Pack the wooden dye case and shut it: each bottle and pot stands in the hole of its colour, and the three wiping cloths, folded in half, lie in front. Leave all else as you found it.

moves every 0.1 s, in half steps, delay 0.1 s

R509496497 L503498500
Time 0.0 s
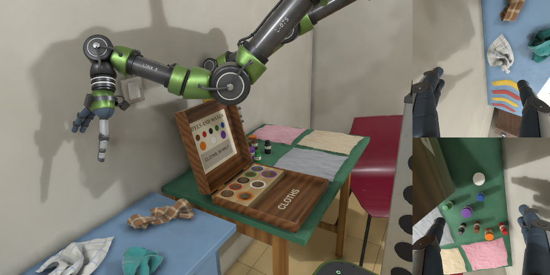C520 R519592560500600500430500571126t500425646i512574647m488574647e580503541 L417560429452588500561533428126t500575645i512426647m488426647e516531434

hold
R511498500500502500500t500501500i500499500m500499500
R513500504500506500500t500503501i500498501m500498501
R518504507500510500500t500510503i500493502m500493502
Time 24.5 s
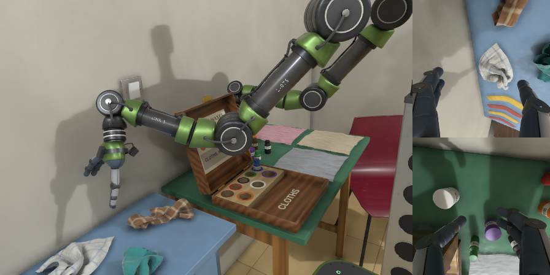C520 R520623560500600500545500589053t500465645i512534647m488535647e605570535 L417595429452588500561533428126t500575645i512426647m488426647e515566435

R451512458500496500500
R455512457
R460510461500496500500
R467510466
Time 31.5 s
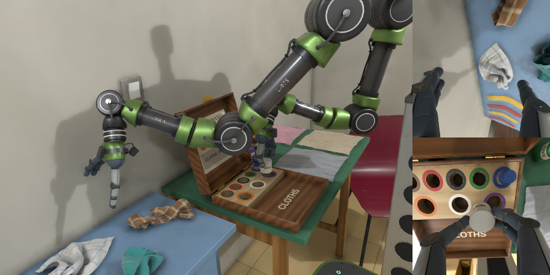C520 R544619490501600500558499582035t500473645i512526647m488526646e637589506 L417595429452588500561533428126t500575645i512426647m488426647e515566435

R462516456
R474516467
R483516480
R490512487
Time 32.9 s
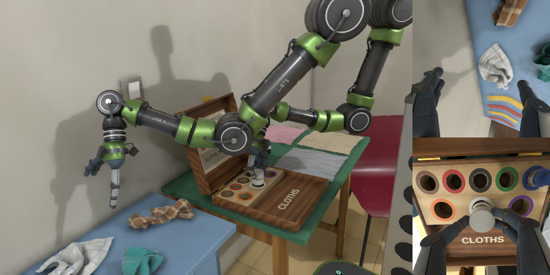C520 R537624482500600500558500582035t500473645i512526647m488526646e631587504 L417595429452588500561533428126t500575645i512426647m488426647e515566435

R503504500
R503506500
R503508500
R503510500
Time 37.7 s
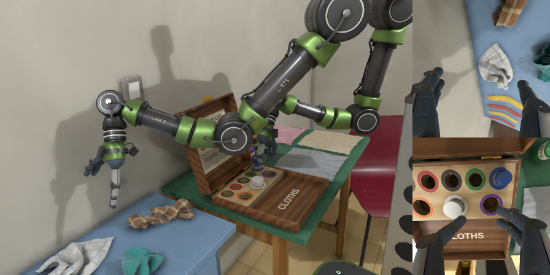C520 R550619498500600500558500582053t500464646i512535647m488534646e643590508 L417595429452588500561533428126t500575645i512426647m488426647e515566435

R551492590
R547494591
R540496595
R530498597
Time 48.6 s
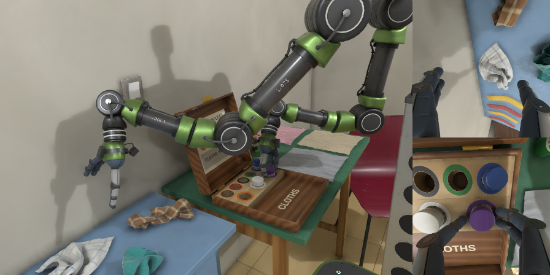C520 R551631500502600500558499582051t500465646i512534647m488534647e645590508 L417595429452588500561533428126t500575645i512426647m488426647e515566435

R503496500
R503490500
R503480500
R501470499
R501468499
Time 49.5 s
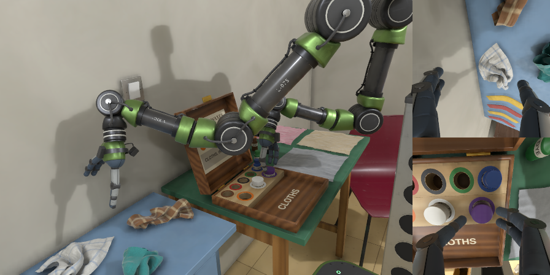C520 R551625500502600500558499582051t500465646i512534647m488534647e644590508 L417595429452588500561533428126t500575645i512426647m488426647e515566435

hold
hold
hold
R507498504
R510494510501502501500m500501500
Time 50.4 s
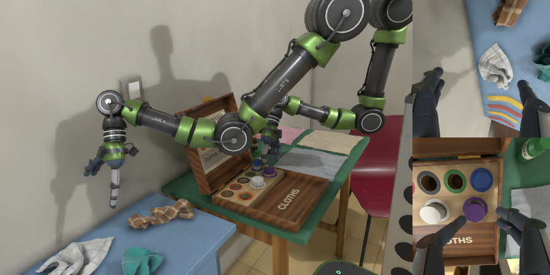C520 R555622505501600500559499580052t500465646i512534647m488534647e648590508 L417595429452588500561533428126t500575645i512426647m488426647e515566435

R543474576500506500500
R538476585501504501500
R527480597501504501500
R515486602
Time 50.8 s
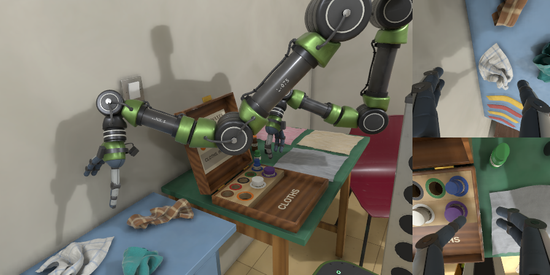C520 R561618519500600500562500579053t500464646i512534647m488534647e651591509 L417595429452588500561533428126t500575645i512426647m488426647e515566435

R505492606
R501494608
R498496610
R497496609
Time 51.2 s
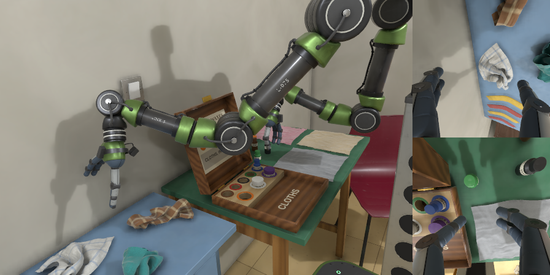C520 R561617537500600500562500578053t500464646i512534647m488534647e645590513 L417595429452588500561533428126t500575645i512426647m488426647e515566435

R494496609
R493498607
R488500609
R484502607
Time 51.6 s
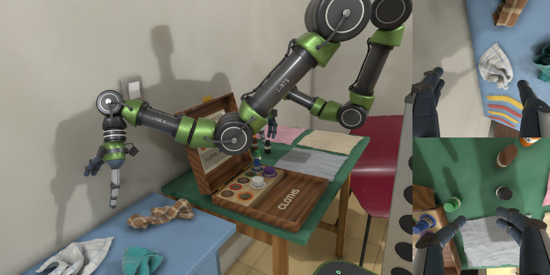C520 R560617556500600500562500578053t500464646i512534647m488534647e638588521 L417595429452588500561533428126t500575645i512426647m488426647e515566435

R481502607
R480504606
R480504606
R480506603
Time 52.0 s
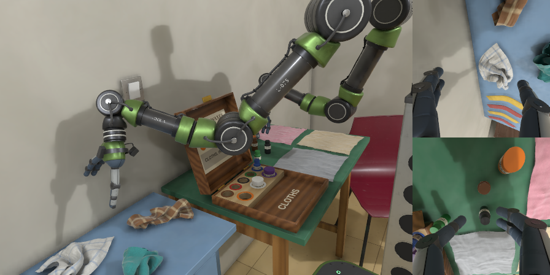C520 R556618574500600500562500578053t500464646i512534647m488534647e630583532 L417595429452588500561533428126t500575645i512426647m488426647e515566435

R482508596
R483512586
R485518573
R486524561
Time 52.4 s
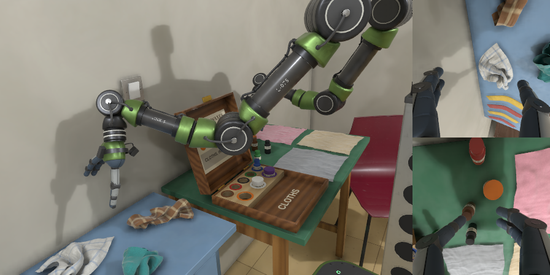C520 R553620590500600500562500578053t500464646i512534647m488534647e623577542 L417595429452588500561533428126t500575645i512426647m488426647e515566435

R488530548
R492532538
R495530530
R497530520
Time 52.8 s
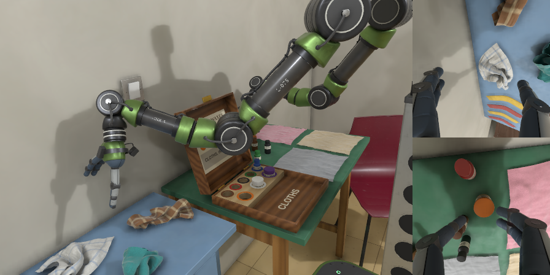C520 R551626597500600500562500578053t500464646i512534647m488534647e620573547 L417595429452588500561533428126t500575645i512426647m488426647e515566434

R498528513
R501528504
R501522501
R501518499
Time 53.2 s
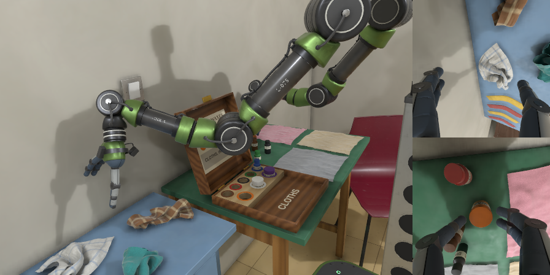C520 R550631599500600500562500578053t500464646i512534647m488534647e620572548 L417595429452588500561533428126t500575645i512426647m488426647e515566434

R501512499
hold
R503502500
hold
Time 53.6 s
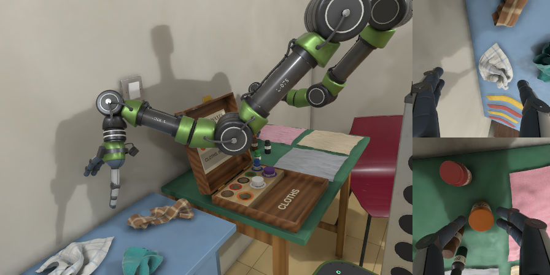C520 R550632599500600500562500578053t500464646i512534647m488534647e620572548 L417595429452588500561533428126t500575645i512426647m488426647e515566434

Rt500505500i500495500m500495500
hold
Rt500505500i500495500m500495500
Rt500505500i500495500m500495500
Rt500505500i500495500m500495500
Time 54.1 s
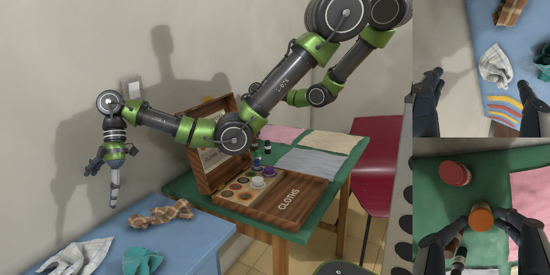C520 R550632599500600500562500578044t500469646i512530647m488530647e620572548 L417595429452588500561533428126t500575645i512426647m488426647e515566434

Rt500505500i500495500m500495500
Rt500500499i500495500m500495500
Rt500503499i500498499m500498499
Rt500508498i500496499m500496499
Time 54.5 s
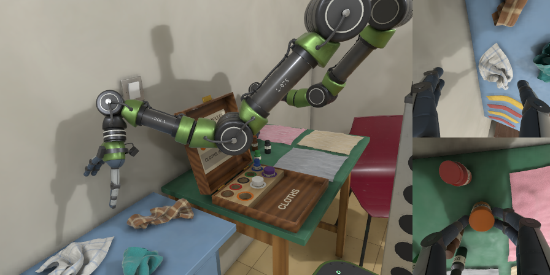C520 R550632599500600500562500578038t500471646i512526647m488526647e620572548 L417595429452588500561533428126t500575645i512426647m488426647e515566434

Rt500513497i500494498m500494498
Ri500493498m500492498
Rt500511497i500491498m500491498
hold
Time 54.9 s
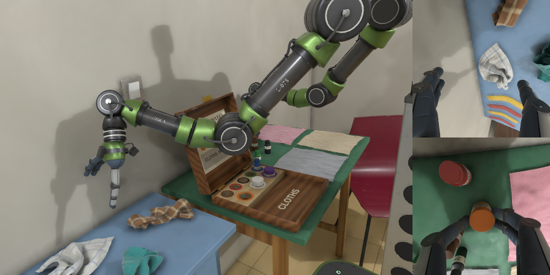C520 R550632599500600500562500578035t500473645i512526646m488526647e620572548 L417595429452588500561533428126t500575645i512426647m488426647e515566434

hold
R503496500
R503494500
R503488500
R501480499
R503472497
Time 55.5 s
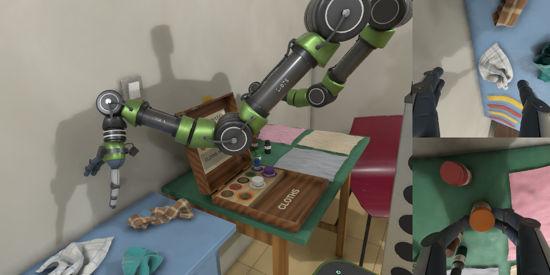C520 R550631599500600500562500578035t500473645i512526646m488526647e620572548 L417595429452588500561533428126t500575645i512426647m488426647e515566434

R504462496
R509450492
R512438486
R515432472
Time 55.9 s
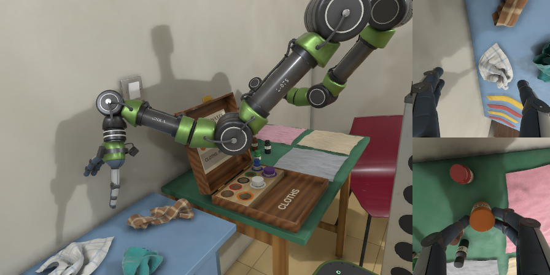C520 R551623597500600500562500578035t500473645i512526646m488526647e621573547 L417595429452588500561533428126t500575645i512426647m488426647e515566434

R516434459
R518444441
R521458424
R521472410
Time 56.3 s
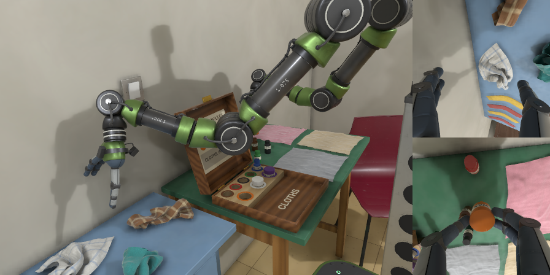C520 R553614589500600501562500578035t500473645i512526646m488526647e624577542 L417595429452588500561533428126t500575645i512426647m488426647e515566434

R521484401
R521492396
R520496394
R520496394
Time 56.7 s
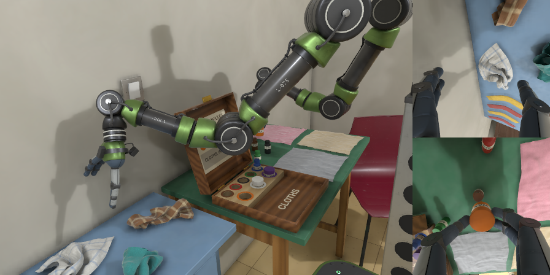C520 R556612571500600501562500578035t500473645i512526646m488526647e630583531 L417595429452588500561533428126t500575645i512426647m488426647e515566434

R520496394
R519496393499498499500
R517498391499496499500
R516500393497494500500
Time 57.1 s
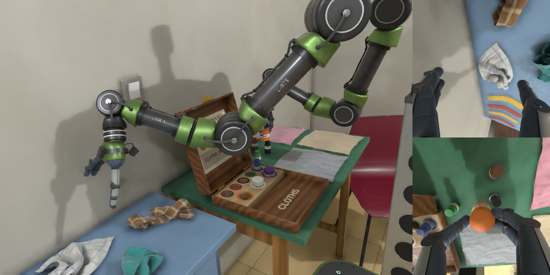C520 R559611551501600501561499579035t500473645i512526646m488526647e636587521 L417595429452588500561533428126t500575645i512426647m488426647e515566435

R516500393499494501500
R513500393499494501500
R513500393500492500500
R509502394
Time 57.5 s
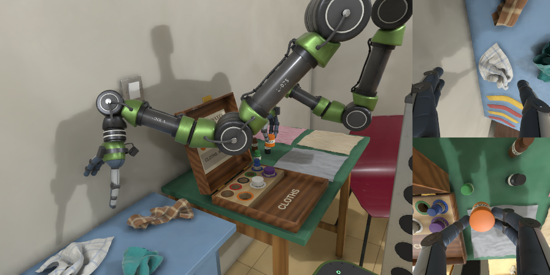C520 R561611534500600501558499581035t500473645i512526646m488526647e643590514 L417595429452588500561533428126t500575645i512426647m488426647e515566435

R504502395499494501500
R493504398499494501500
R479502401
R465504403
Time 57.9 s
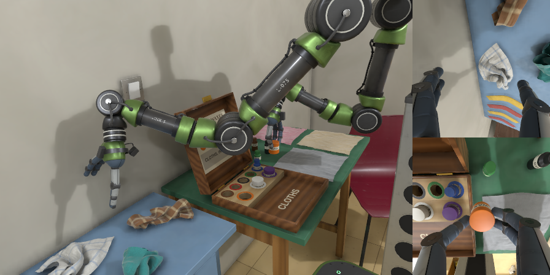C520 R560612517500600501556499583035t500473645i512526646m488526647e646590510 L417595429452588500561533428126t500575645i512426647m488426647e515566435

R455504407
R449504407
R445502409
R445504409
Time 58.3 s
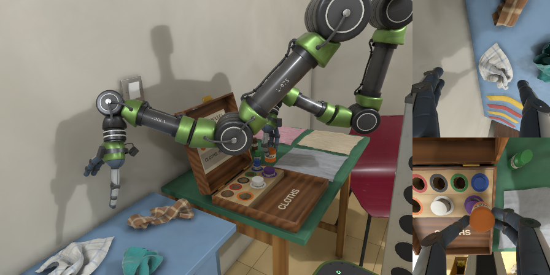C520 R551613501500600501555499583035t500473645i512526646m488526647e641589508 L417595429452588500561533428126t500575645i512426647m488426647e515566435

R445504409
R445506411
R442506411
R441510413
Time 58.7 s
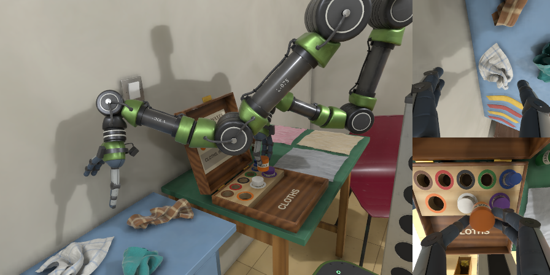C520 R541614486500600501555499583035t500473645i512526646m488526647e632587505 L417595429452588500561533428126t500575645i512426647m488426647e515566435

R439512414
R442516423
R444518431
R453522446
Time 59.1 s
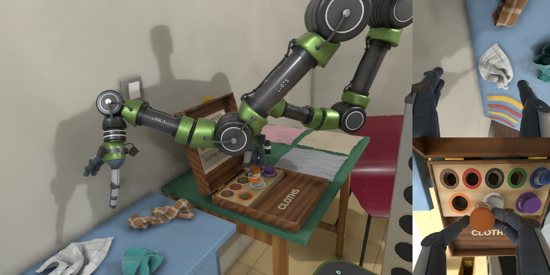C520 R530617472500600500555499583035t500473645i512526646m488526647e622584501 L417595429452588500561533428126t500575645i512426647m488426647e515566435

R461522457
R472522468
R482518479
R489516486
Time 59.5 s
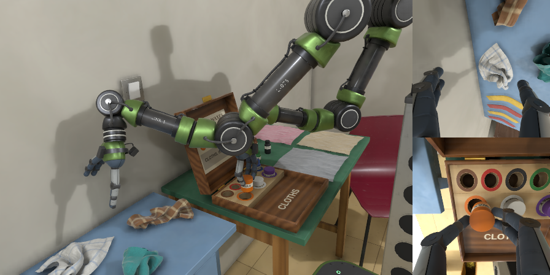C520 R524621466500600500555500583035t500473645i512526646m488526647e617581498 L417595429452588500561533428126t500575645i512426647m488426647e515566435

R493512490
R496508493
R497504494
hold
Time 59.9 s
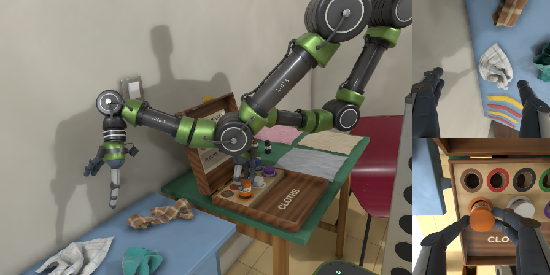C520 R523623464500600500555500583035t500473645i512526646m488526647e616581497 L417595429452588500561533428126t500575645i512426647m488426647e515566435

hold
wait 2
R504500501
R503502500501500499500
R503502500
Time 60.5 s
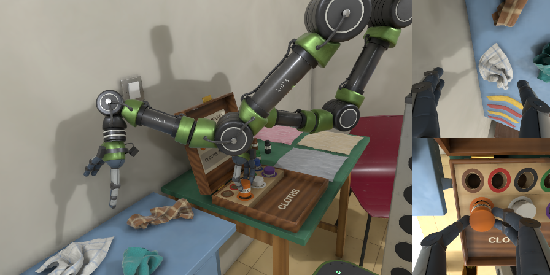C520 R523623464500600500555500583035t500473645i512526646m488526647e616581497 L417595429452588500561533428126t500575645i512426647m488426647e515566435

R504502499503500497500
R504502499
R504504499
R503506500
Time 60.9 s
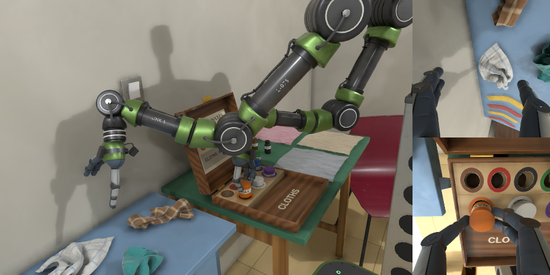C520 R523624464501600502555498583035t500473645i512526646m488526647e616580497 L417595429452588500561533428126t500575645i512426647m488426647e515566435

R503508500
R503508500
R503510500
R503510500
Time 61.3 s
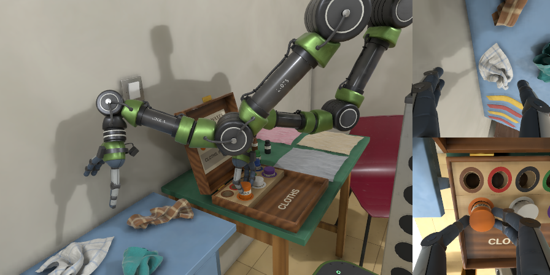C520 R523626464501600502555498583035t500473645i512526646m488526647e616581497 L417595429452588500561533428126t500575645i512426647m488426647e515566435

R503512500
R503514500
R503514500
R503514500
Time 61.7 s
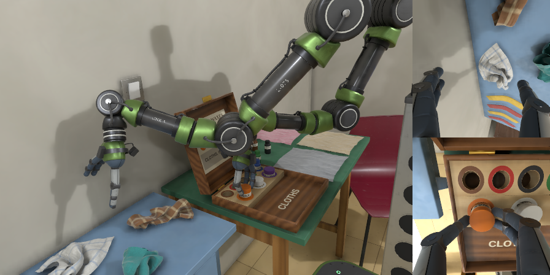C520 R523628464502600502555498583035t500473645i512526646m488526647e616581497 L417595429452588500561533428126t500575645i512426647m488426647e515566435

R503512500
R503512500
R503510500
hold
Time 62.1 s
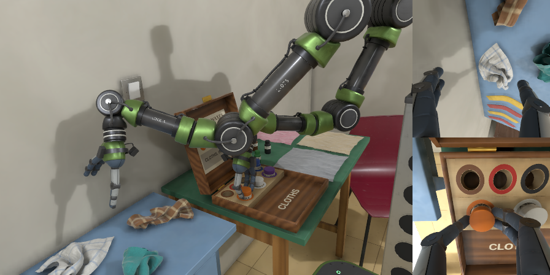C520 R523631464502600502555498583035t500473645i512526646m488526647e616581497 L417595429452588500561533428126t500575645i512426647m488426647e515566435

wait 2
R503500500t500505499i500495499m500495499
Rt500501500i500499500m500499500
Rt500498500i500502500m500502500
Rt500497500i500503500m500503500
Rt500496500i500504500m500504500
Rt500494500i500506500m500507500
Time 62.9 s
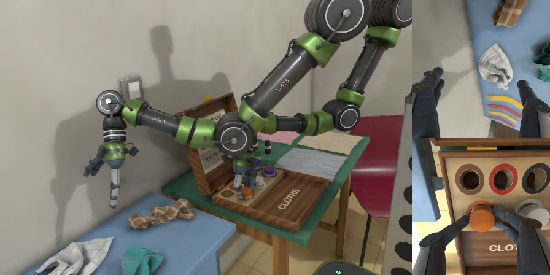C520 R523631464501600502555498583041t500470645i512529647m488529647e616581497 L417595429452588500561533428126t500575645i512426647m488426647e515566435

hold
Rm500504500
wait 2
R501494501
R501488501
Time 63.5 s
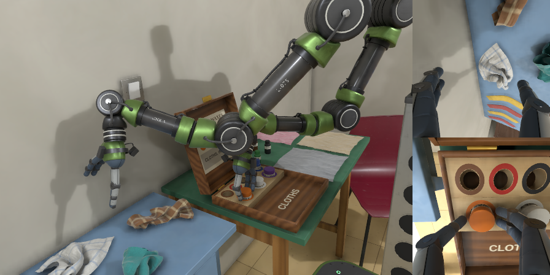C520 R523631464501600502555498583051t500466645i512534647m488534647e616581497 L417595429452588500561533428126t500575645i512426647m488426647e515566435

R501480501
R503472500
R503468500
R503470500
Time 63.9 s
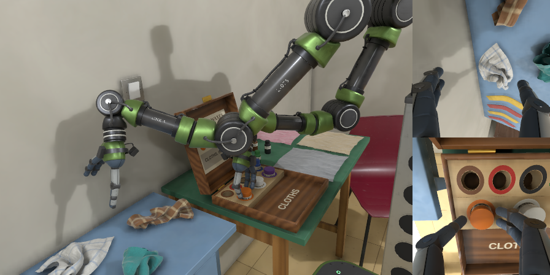C520 R523628464501600502555498583051t500465645i512534647m488534647e616581497 L417595429452588500561533428126t500575645i512426647m488426647e515566435

R501478499
hold
hold
R503498500
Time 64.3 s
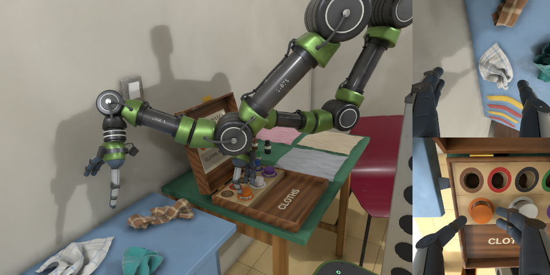C520 R523625464501600502555498583051t500465645i512534647m488534647e616580497 L417595429452588500561533428126t500575645i512426647m488426647e515566435

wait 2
R507498504
R513494510
R522490520
R533486532499500501500m500499500
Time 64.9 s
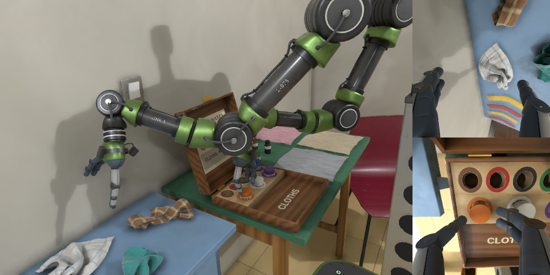C520 R524624465501600502555498583051t500465645i512534647m488534647e617581498 L417595429452588500561533428126t500575645i512426647m488426647e515566435

R546482545
R557478556t500501500i500499500
R565476565499500501500
R570476575t500503500i500497500m500498500
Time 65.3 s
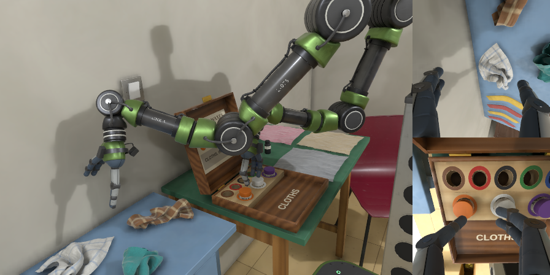C520 R533621474500600501555499583050t500466645i512533647m488533647e626585502 L417595429452588500561533428126t500575645i512426647m488426647e515566435

R572480580t500503500m500497500
R572484583500502500500i500497500m500497500
R571490585t500502500
R569492586t500506499i500495499m500495499
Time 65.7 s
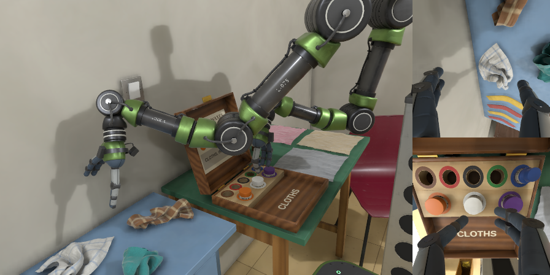C520 R544618488499600500556500583045t500469645i512530647m488531647e637589506 L417595429452588500561533428126t500575645i512426647m488426647e515566435

R569494586501502499500t500501500i500499500m500499500
R568494587t500504499i500496499m500496499
R564496589t500502500i500498500m500497500
R561496591t500502500i500499500m500498500
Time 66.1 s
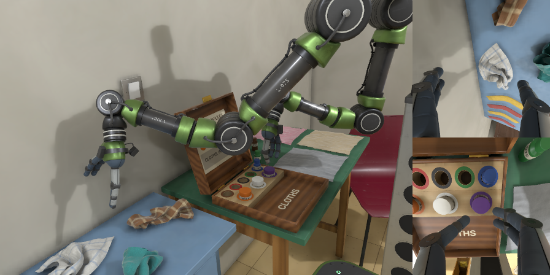C520 R556617503500600500557500582037t500473645i512527646m488527646e647590508 L417595429452588500561533428126t500575645i512426647m488426647e515566435

R552498594t500505499i500496499m500496499
R542498598500496500500t500499500i500500501m500500501
R527500599500492500500t500503500i500497500m500497500
R514502598500490500500t500500501i500499501m500499501
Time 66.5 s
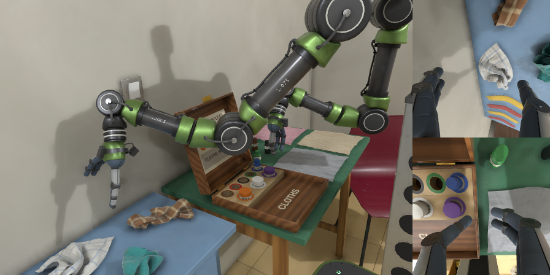C520 R563617519499600500555501583034t500474644i512526646m488525647e651591509 L417595429452588500561533428126t500575645i512426647m488426647e515566435

R497504589501488499500t500502500m500498499
R483504578501486499500t500499501i500501500m500499500
R468506562501482499500i500499500m500501500
R458506549501480499500m500501501
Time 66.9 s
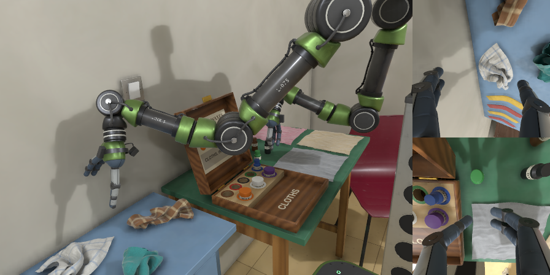C520 R561618533500600500548500588032t500475645i512525647m488524646e644590514 L417595429452588500561533428126t500575645i512426647m488426647e515566435

R450508537500482500500i500499500
R450510526500484500500
R453514518
R459516509501494501500
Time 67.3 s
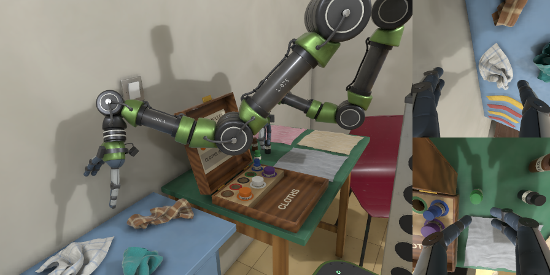C520 R552620539501600499540500592033t500474646i512524646m488525647e634587519 L417595429452588500561533428126t500575645i512426647m488426647e515566435

R466520502501496501500
R476522498
R486522497
R494522500
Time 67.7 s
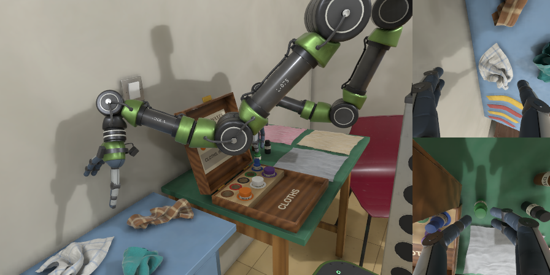C520 R547624539500600500538500593033t500474646i512524646m488525647e630586520 L417595429452588500561533428126t500575645i512426647m488426647e515566435

R500518500
R503516500
R503510500
R501506499
